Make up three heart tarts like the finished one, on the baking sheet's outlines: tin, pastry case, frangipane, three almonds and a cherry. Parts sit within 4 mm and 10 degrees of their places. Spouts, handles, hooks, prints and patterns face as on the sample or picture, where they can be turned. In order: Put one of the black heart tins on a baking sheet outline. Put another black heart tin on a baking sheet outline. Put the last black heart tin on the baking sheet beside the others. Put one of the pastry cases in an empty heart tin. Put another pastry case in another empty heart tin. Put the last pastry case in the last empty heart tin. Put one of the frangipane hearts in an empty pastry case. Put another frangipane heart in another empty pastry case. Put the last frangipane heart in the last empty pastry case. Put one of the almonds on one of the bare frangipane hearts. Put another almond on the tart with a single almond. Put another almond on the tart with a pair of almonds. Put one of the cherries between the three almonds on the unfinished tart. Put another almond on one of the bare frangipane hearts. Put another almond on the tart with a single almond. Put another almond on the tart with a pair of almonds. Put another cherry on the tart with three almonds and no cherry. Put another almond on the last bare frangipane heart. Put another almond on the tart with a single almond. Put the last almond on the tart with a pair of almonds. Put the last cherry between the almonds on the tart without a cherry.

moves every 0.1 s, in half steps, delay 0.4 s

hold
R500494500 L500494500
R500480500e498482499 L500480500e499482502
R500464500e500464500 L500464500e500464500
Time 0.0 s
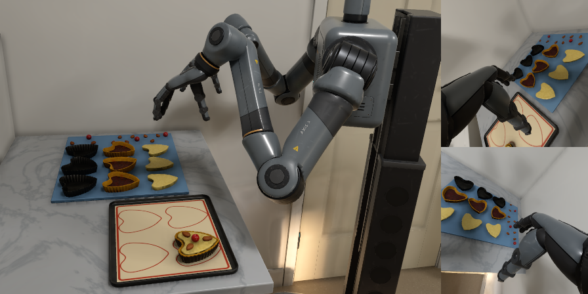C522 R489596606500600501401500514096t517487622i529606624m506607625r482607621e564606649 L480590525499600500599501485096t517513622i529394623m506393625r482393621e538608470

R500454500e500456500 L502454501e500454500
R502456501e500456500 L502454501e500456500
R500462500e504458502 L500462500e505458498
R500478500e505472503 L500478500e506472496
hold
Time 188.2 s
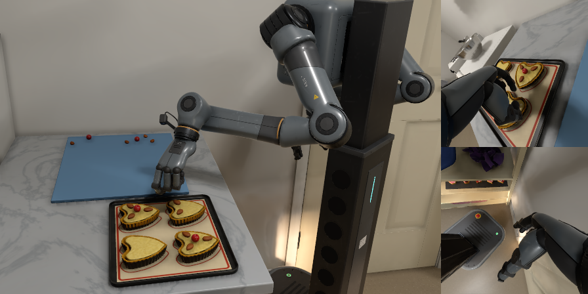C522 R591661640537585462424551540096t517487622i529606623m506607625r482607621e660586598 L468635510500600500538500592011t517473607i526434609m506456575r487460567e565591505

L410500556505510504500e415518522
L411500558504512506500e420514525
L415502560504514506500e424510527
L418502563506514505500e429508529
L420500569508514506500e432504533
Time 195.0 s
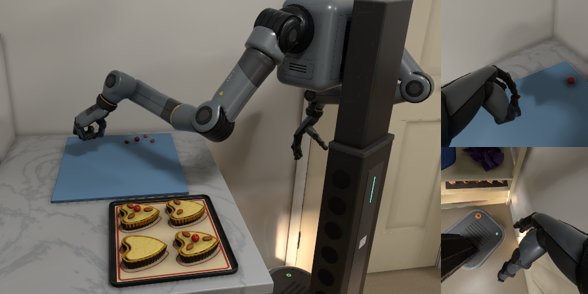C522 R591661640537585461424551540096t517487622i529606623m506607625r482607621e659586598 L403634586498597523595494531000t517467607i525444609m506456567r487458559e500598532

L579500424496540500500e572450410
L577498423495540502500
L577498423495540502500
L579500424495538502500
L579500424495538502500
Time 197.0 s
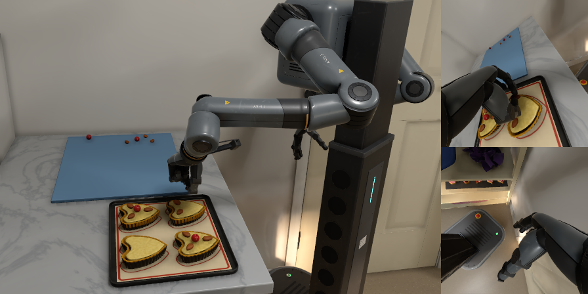C522 R591661640537585462424551540096t517487622i529606623m506607625r482607621e660586598 L487636504499600500547501412000t517467608i525444609m506456565r487458558e581573498

L502500501r500500502
Lm500500502r500501502
Lt501497499m500500502r500501502
hold
hold
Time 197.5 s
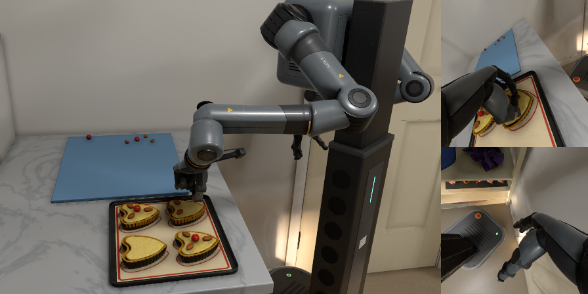C522 R591661640537585462424551540096t517487622i529606623m506607625r482607621e659586598 L488638503500600500545500411001t517467608i525444609m506456566r487458559e581576500

L500508500500496500500
L502516501500492500500
L501522503
L499524502500498500500
L500520500
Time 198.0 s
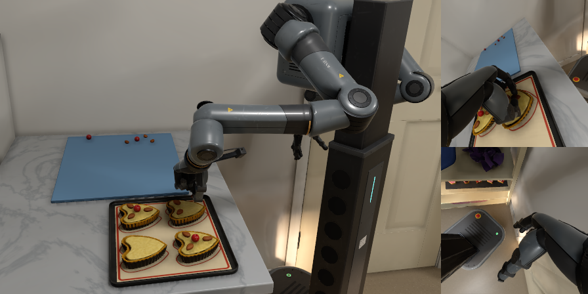C522 R591661640537585462424551540096t517487622i529606623m506607625r482607621e659586598 L489639503500600500545500411001t517467608i525444609m506456569r487459561e581576500

L500514500
hold
hold
hold
Lt501499499i500502499
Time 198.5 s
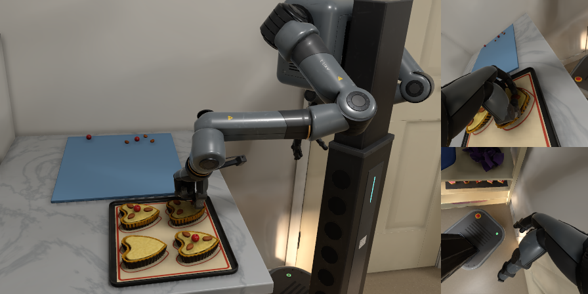C522 R591661640537585462424551540096t517487622i529606623m506607625r482607621e659586598 L489644503500600500548500412001t517467608i525444609m506456569r487459561e581578502

Lt500500499i500501500
Lt500501500i500499500
Lt500502500i500498500
Lt500502500i500497500
Lt500503500i500497500
Lt500505500i501493500m500500503r500500502
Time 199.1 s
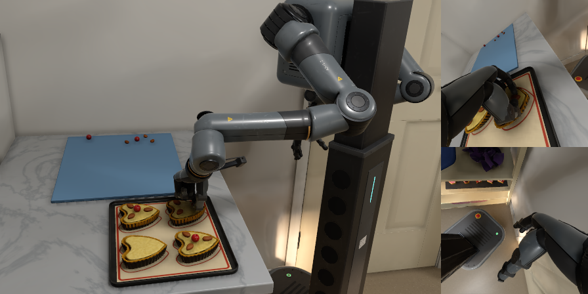C522 R591661640537585462424551540096t517487622i529606623m506607625r482607621e659586598 L489645503500600500548500412001t517468608i525444609m506456569r487459561e581578502

Lt501503500m500500504r500501504
Lm500500505r500501504
Li500498500r500500503
L500494500m500500502r500500502
L500484500
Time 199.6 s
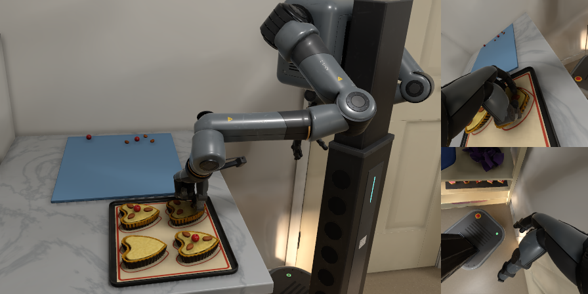C522 R591661640537585462424551540096t517487622i529606623m506607625r482607621e659586598 L489645503500600500548500412009t517472608i525438609m506456570r487459562e581578502

L492470507500498500500r500500501
L476456520500496500500
L452458537500494500500e476522500
L429472558500492500500e456548510
L418486572500488500500e445552510
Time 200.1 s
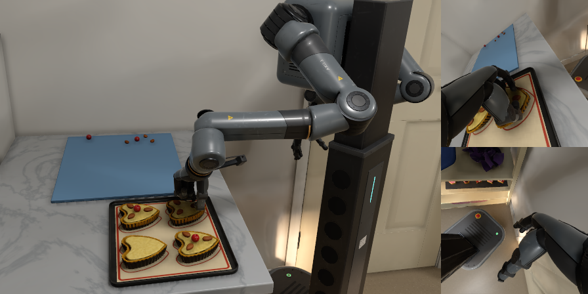C522 R591661640537585462424551540096t517487622i529606623m506607625r482607621e659586598 L489643503500600500548500412011t518473608i526434609m506456574r487460566e581577502

L416496578500482500500
L421498580500478500500
L424500584499474502500
L428500590499470502500
L430500593499466502500e449542529
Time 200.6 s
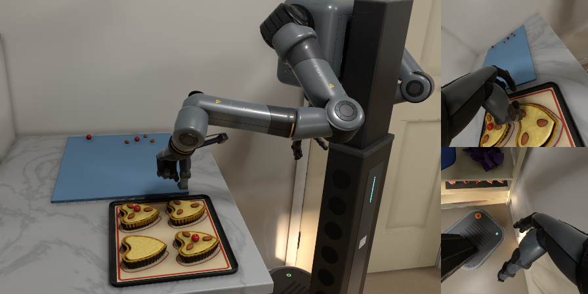C522 R591661640537585462424551540096t517487622i529606623m506607625r482607621e659586598 L475635515501600500554500416011t518473608i526434609m506456574r487460567e573584502

L437502594499466502500
L442502597500464500500
L447502601500464500500
L451502605499464502500
L457502608499464502500
